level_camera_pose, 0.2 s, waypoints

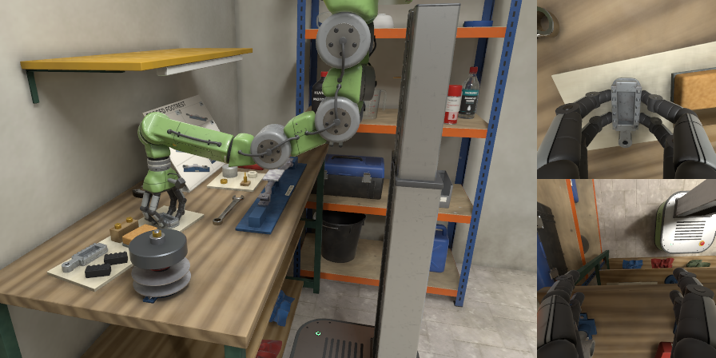R 287 422 1617, 0 100 0, -25 0 -97, 126, tips 18 -74 147, 18 74 147, -18 74 147, -18 -74 147. L -293 482 997, 0 100 0, -62 0 -78, 33, tips 18 24 146, 18 -25 146, -18 -25 146, -18 24 146. Base. Camera 505, 0 35 94, 100 1 0
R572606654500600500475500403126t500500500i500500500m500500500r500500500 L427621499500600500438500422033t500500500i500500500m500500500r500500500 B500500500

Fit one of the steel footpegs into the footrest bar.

L427617499500600500438500422018t500474488i500539481m500538482r500463481
